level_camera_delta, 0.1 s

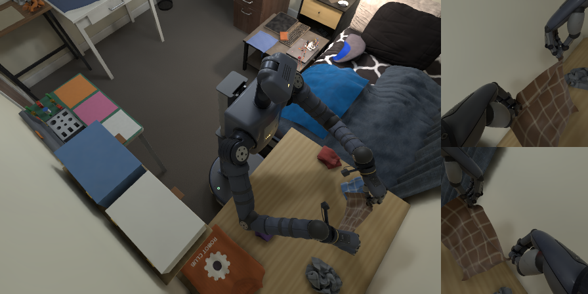R 492 1053 76, 33 94 -8, 91 -34 -22, 0, tips 14 52 119, 21 55 125, 4 54 124, -13 51 122, -27 53 109. L 624 1054 242, 16 94 -30, -42 34 84, 0, tips 17 -52 120, 18 -58 126, 3 -52 124, -13 -49 121, -27 -51 109. Base. Camera 1310, -3 90 44, 100 3 0

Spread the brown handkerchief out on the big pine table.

Rt505517491i499484493m500493497r500501500l500500500 L500500500t503481489i501522491m501507497r500500500l500500500 B500500500
